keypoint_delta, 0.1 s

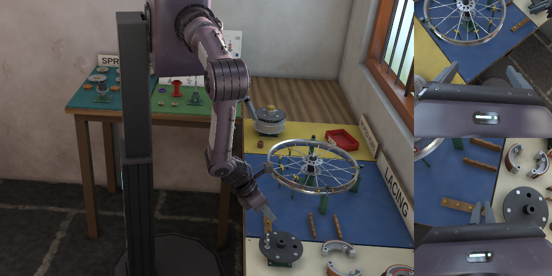R 228 889 1077, 61 79 -1, 23 -18 -96, 7. L 163 776 1474, 45 76 -47, -72 0 -69, 110. Base. Camera 952, 2 50 87, 100 -4 0

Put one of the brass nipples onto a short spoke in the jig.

R500491502502498497508494516 L501500500 B500500500
